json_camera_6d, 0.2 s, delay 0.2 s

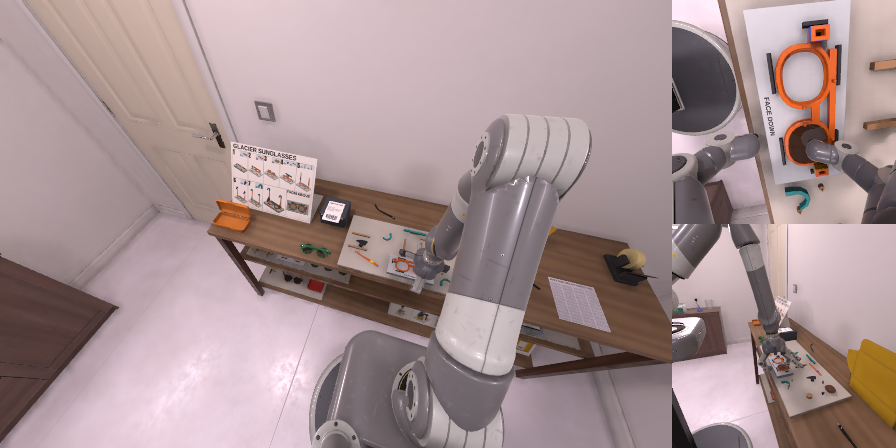R 321 203 899, 4 54 84, 44 -76 47, 45, tips 0 -36 158, 30 124 157, 0 32 155, -30 123 158. Base. Camera 870, 0 -61 -79
{"arm": {"position": [0.321, 0.203, 0.899], "rotation": [-0.895, -0.356, 0.268, 0.444, -0.765, 0.467], "gripper": 0.045, "thumb": [0.000, -0.036, 0.158], "index": [0.030, 0.124, 0.157], "middle": [0.000, 0.032, 0.155], "ring": [-0.030, 0.123, 0.158]}, "base": [0.000, 0.000, 0.000]}

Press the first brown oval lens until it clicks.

{"arm": {"position": [0.320, 0.195, 0.884], "rotation": [-0.895, -0.356, 0.269, 0.445, -0.753, 0.484], "gripper": 0.051, "thumb": [0.000, -0.036, 0.158], "index": [0.030, 0.124, 0.157], "middle": [0.000, 0.038, 0.166], "ring": [-0.030, 0.126, 0.157]}, "base": [0.000, 0.000, 0.000]}
